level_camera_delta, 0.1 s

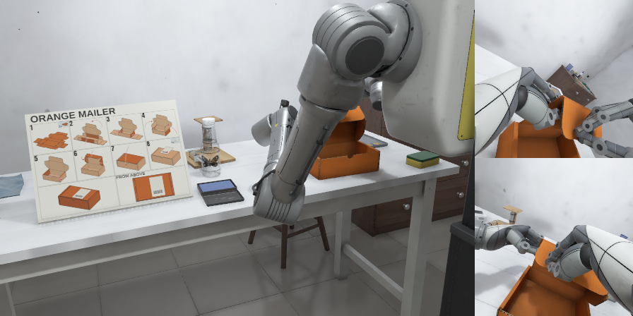R 281 331 1330, -35 92 19, -31 -31 90, 0, tips 19 49 132, 26 57 136, 6 52 133, -11 51 129. L 236 352 1381, 93 17 31, 31 1 -95, 1, tips 17 -39 132, 24 -55 133, 2 -58 135, -11 -61 130. Base. Camera 1263, -1 32 95, 100 3 0

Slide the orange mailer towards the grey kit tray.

R500502501500500500500t499496501i499497499m500503502r500504502 L500501500499500500499t495465483i496517491m503516491r501503499 B500500500
